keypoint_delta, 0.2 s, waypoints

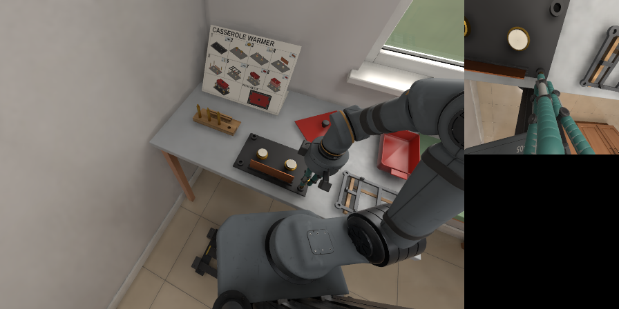R 259 636 287, 0 100 0, 87 0 49, 12. Base. Head -4 58. Camera 1515, 0 85 53, 100 0 0

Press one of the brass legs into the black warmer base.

R500499501511500506489500494 B500500500 E500500
